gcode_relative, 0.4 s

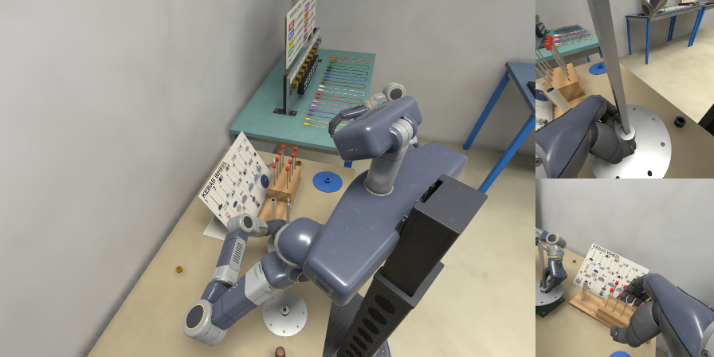R 332 -291 1082, 0 42 -91, 79 55 26, 50, tips 15 14 124, 21 80 125, 4 79 126, -12 80 122, -28 82 109. L 258 73 823, -46 -14 -87, -29 96 0, 15, tips 15 -26 124, 15 -66 126, 7 -45 63, -10 -43 56, -22 -42 51. Base. Camera -149 499 1753, 54 -46 -71, -67 -74 -4

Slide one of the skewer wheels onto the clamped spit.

T1 G91 G1 X0.0 Y0.0 Z0.0 A0.0 B0.0 C0.0 S49.8
T2 G91 G1 X13.4 Y2.0 Z22.9 A0.0 B0.0 C0.0 S25.3
T2 M100 (thumb) -0.3 10.1 0.1
T2 M100 (index) -0.2 -10.8 -1.6
T2 M100 (middle) 0.0 0.1 2.0
T2 M100 (ring) 0.5 0.5 1.6
